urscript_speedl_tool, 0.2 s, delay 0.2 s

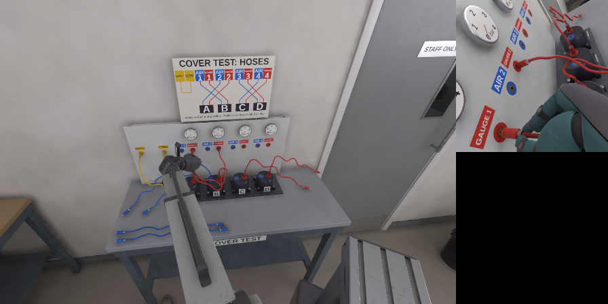R -193 634 856, -27 35 90, 91 40 12, 11, tips 21 39 122, 21 58 122, 4 74 123, -13 74 120, -27 76 107. Base. Head -64 35. Camera 1696, 0 58 82, 100 0 0

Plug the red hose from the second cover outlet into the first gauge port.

speedl(in_tool([0.013, 0.001, 0.016, 0.00, 0.00, 0.00]), a=5)
rq_move(255)
set_thumb([0.000, 0.000, 0.000])
set_index([0.000, 0.000, 0.000])
set_middle([0.000, 0.000, 0.000])
set_ring([0.000, 0.000, 0.000])
set_little([0.000, 0.000, 0.000])
set_base([0.000, 0.000, 0.00])
set_head([0.00, 0.00])
